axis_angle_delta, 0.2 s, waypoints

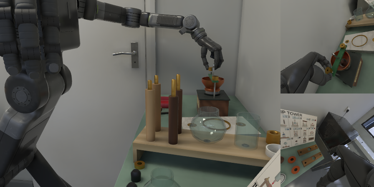R 288 -500 349, 0 0 -100, 50 -87 0, 96, tips 15 -12 123, 21 106 124, 4 106 125, -13 107 122, -28 104 102. L 586 342 199, 6 0 -100, -82 56 -5, 16, tips 15 -32 124, 24 -62 125, 6 -63 124, -10 -43 56, -22 -42 51. Base. Camera 440 -759 377, -15 95 -26, 99 15 -3

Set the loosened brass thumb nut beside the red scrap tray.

right position: 0.0 0.0 0.0
left position: 0.0 0.0 0.7; rotation: -0.25 -0.92 0.31 0.1; gripper: 0.0; thumb: 0.2 -2.1 -0.7; index: -0.2 1.2 -0.4; middle: 0.0 0.9 -0.4; ring: 0.0 0.0 0.0; little: 0.0 0.0 0.0
